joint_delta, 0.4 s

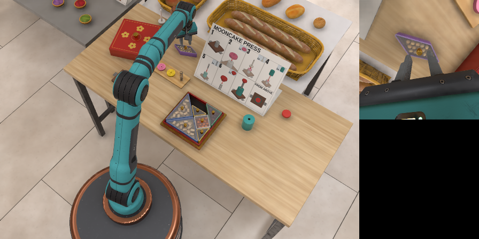R joints 9 20 83 0 77 -40, 844 -120 75, 0 0 -100, -53 85 0, 34. Base. Camera -411 -443 1536, 47 14 -87, 25 -97 -2

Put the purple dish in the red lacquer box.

R500504519500477500500 B500500500
